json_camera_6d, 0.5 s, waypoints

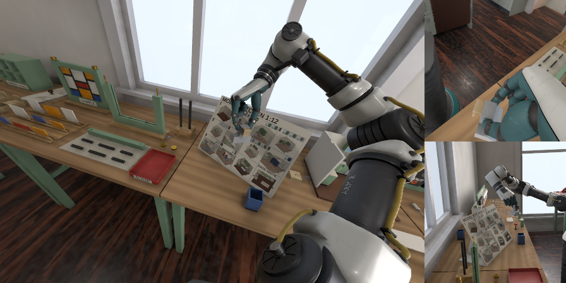R 94 -47 425, -2 97 24, -98 3 -21, 10, tips 15 30 124, 16 66 125, 7 45 63, -10 43 56, -22 42 51. Base. Head -45 30. Camera 503, 13 -79 -60
{"arm": {"position": [0.094, -0.047, 0.425], "rotation": [0.214, 0.241, -0.947, -0.977, 0.031, -0.213], "gripper": 0.010, "thumb": [0.015, 0.030, 0.124], "index": [0.016, 0.066, 0.125], "middle": [0.007, 0.045, 0.063], "ring": [-0.010, 0.043, 0.056], "little": [-0.022, 0.042, 0.051]}, "base": [0.000, 0.000, 0.000], "head": [-0.787, 0.523]}

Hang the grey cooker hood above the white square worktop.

{"arm": {"position": [0.095, -0.047, 0.424], "rotation": [0.214, 0.242, -0.946, -0.977, 0.032, -0.213], "gripper": 0.000, "thumb": [0.016, 0.041, 0.121], "index": [0.017, 0.054, 0.122], "middle": [0.007, 0.045, 0.063], "ring": [-0.010, 0.043, 0.056], "little": [-0.021, 0.041, 0.052]}, "base": [0.015, -0.004, -0.111], "head": [-0.786, 0.523]}
